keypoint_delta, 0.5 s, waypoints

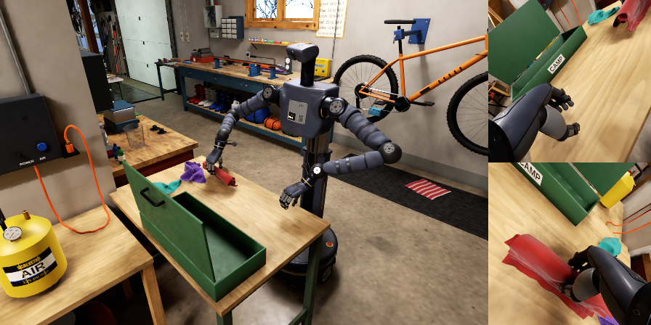R -179 843 1502, 7 99 8, -63 10 -77, 28, tips 16 26 124, 21 70 126, 4 69 125, -13 67 122, -28 66 109. L 198 859 1187, -15 99 0, 96 14 25, 36, tips 14 -21 125, 21 -72 125, 4 -72 125, -13 -73 121, -27 -75 109. Base. Camera 926, -1 46 89, 100 2 0

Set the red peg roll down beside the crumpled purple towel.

R525535539488502483506498506t500520494i500488497m500497499r500496499l500500500 L500500500496499499505501501t500499500i500500500m500500500r500501500l500500500 B500500500
